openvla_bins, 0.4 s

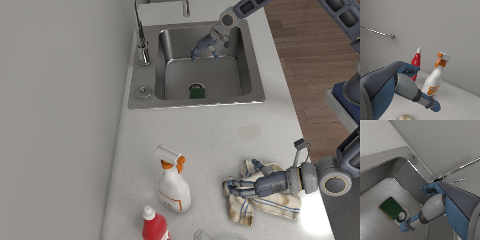R 106 -264 1415, 9 65 75, -99 -1 12, 81, tips 12 -11 103, 18 89 104, 3 90 105, -11 90 102. L 167 141 874, -62 -20 76, 72 -53 45, 81, tips 13 10 103, 18 -89 104, 3 -90 105, -10 -90 102. Camera 2028, -9 -65 -75

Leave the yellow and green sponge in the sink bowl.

done
